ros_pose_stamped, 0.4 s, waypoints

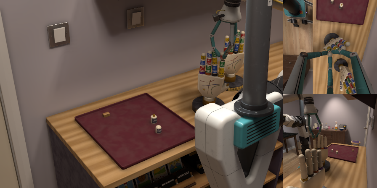R 489 -424 257, 6 2 -100, 89 -46 4, 12, tips 0 -13 198, 13 4 199, -8 7 196. Base. Camera -454 647 873, 71 -51 -49, -59 -81 -1
pose: {position: {x: 0.4890, y: -0.4239, z: 0.2573}, orientation: {x: 0.853, y: 0.522, z: 0.031, w: 0.006}}
gripper: {position: 0.0121}
thumb: {thumb_x: 0.0000, thumb_y: -0.0130, thumb_z: 0.1982}
index: {index_x: 0.0130, index_y: 0.0043, index_z: 0.1988}
middle: {middle_x: -0.0084, middle_y: 0.0066, middle_z: 0.1962}
base: {forward: 0.0000, left: 0.0000, turn_left: 0.000}

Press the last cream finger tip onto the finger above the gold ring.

pose: {position: {x: 0.4888, y: -0.4237, z: 0.2648}, orientation: {x: 0.853, y: 0.522, z: 0.029, w: 0.003}}
gripper: {position: 0.0081}
thumb: {thumb_x: 0.0000, thumb_y: 0.0049, thumb_z: 0.1917}
index: {index_x: -0.0111, index_y: -0.0068, index_z: 0.1888}
middle: {middle_x: 0.0122, middle_y: -0.0071, middle_z: 0.1885}
